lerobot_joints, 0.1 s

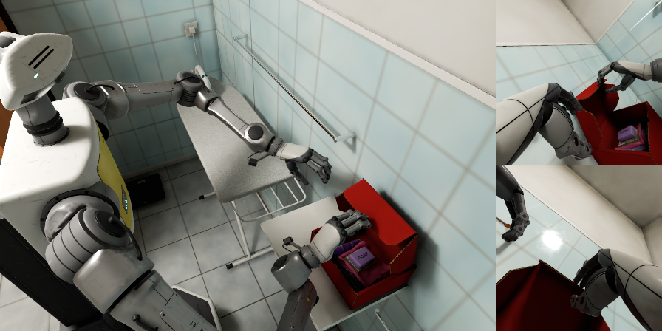R joints 33 54 -69 90 -79 -71 138, 698 -257 268, 98 0 -18, 18 0 98, 23, tips 16 33 134, 24 72 135, 6 72 135, -11 72 132. L joints 61 42 -81 92 -44 -13 118, 679 -61 259, 38 -51 -77, -46 61 -64, 64, tips 12 -11 134, 25 -91 136, 7 -91 135, -11 -92 131. Torso joints 896. Base. Camera 262 -620 999, 24 67 -70, 92 -39 -6
{"right_j1.pos": 33.3, "right_j2.pos": 53.6, "right_j3.pos": -68.6, "right_j4.pos": 89.5, "right_j5.pos": -79.0, "right_j6.pos": -71.1, "right_j7.pos": 138.2, "right_grip.pos": 22, "right_thumb_x.pos": 15.7, "right_thumb_y.pos": 32.8, "right_thumb_z.pos": 133.5, "right_index_x.pos": 24.0, "right_index_y.pos": 72.1, "right_index_z.pos": 134.8, "right_middle_x.pos": 6.5, "right_middle_y.pos": 72.5, "right_middle_z.pos": 135.0, "right_ring_x.pos": -10.8, "right_ring_y.pos": 72.3, "right_ring_z.pos": 131.5, "left_j1.pos": 61.3, "left_j2.pos": 41.5, "left_j3.pos": -81.5, "left_j4.pos": 91.6, "left_j5.pos": -44.2, "left_j6.pos": -12.6, "left_j7.pos": 118.1, "left_grip.pos": 62, "left_thumb_x.pos": 12.0, "left_thumb_y.pos": -10.9, "left_thumb_z.pos": 134.3, "left_index_x.pos": 25.0, "left_index_y.pos": -91.3, "left_index_z.pos": 135.6, "left_middle_x.pos": 6.9, "left_middle_y.pos": -90.8, "left_middle_z.pos": 135.4, "left_ring_x.pos": -11.5, "left_ring_y.pos": -91.9, "left_ring_z.pos": 131.3, "t1.pos": 896.2, "forward.pos": 0.0, "left.pos": 0.0, "turn_left.pos": 0.0}

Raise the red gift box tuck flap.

{"right_j1.pos": 31.5, "right_j2.pos": 56.1, "right_j3.pos": -68.5, "right_j4.pos": 95.3, "right_j5.pos": -76.2, "right_j6.pos": -70.4, "right_j7.pos": 134.5, "right_grip.pos": 36, "right_thumb_x.pos": 14.7, "right_thumb_y.pos": 25.7, "right_thumb_z.pos": 134.0, "right_index_x.pos": 25.1, "right_index_y.pos": 78.5, "right_index_z.pos": 134.7, "right_middle_x.pos": 6.4, "right_middle_y.pos": 79.0, "right_middle_z.pos": 135.0, "right_ring_x.pos": -10.8, "right_ring_y.pos": 76.3, "right_ring_z.pos": 131.5, "left_j1.pos": 61.4, "left_j2.pos": 41.5, "left_j3.pos": -81.5, "left_j4.pos": 91.6, "left_j5.pos": -44.2, "left_j6.pos": -12.7, "left_j7.pos": 118.0, "left_grip.pos": 62, "left_thumb_x.pos": 12.5, "left_thumb_y.pos": -11.1, "left_thumb_z.pos": 134.4, "left_index_x.pos": 25.0, "left_index_y.pos": -91.2, "left_index_z.pos": 135.6, "left_middle_x.pos": 6.9, "left_middle_y.pos": -91.0, "left_middle_z.pos": 135.4, "left_ring_x.pos": -11.5, "left_ring_y.pos": -92.1, "left_ring_z.pos": 131.3, "t1.pos": 896.1, "forward.pos": 0.0, "left.pos": -0.1, "turn_left.pos": 0.0}
